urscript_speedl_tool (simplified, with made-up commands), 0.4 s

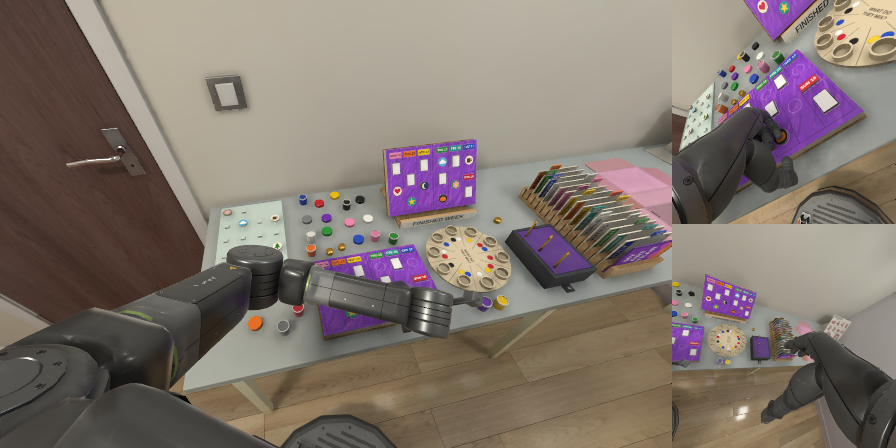R 425 61 153, 0 100 0, 34 0 94, 96, tips 15 -12 123, 21 106 124, 4 106 125, -13 107 122, -28 104 102. L 144 621 291, 1 100 -8, 21 -8 -98, 17, tips 17 -24 106, 17 -69 107, 6 -43 74, -10 -40 66, -21 -39 59. Base. Head 20 46. Camera 644, 0 72 69, 100 1 0

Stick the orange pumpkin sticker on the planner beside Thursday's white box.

right: speedl(in_tool([-0.001, 0.002, 0.001, 0.00, 0.00, 0.00]), a=5)
right: rq_move(0)
right: set_thumb([0.000, 0.000, 0.000])
right: set_index([0.000, 0.000, 0.000])
right: set_middle([0.000, 0.000, 0.000])
right: set_ring([0.000, 0.000, 0.000])
right: set_little([0.000, 0.000, 0.000])
left: speedl(in_tool([-0.026, -0.024, -0.047, 0.00, 0.00, 0.00]), a=5)
left: rq_move(208)
left: set_thumb([0.000, 0.000, 0.000])
left: set_index([0.000, 0.000, 0.000])
left: set_middle([0.000, 0.000, 0.000])
left: set_ring([0.000, 0.000, 0.000])
left: set_little([0.000, 0.000, 0.000])
set_base([0.000, 0.000, 0.000])
set_head([0.00, 0.00])
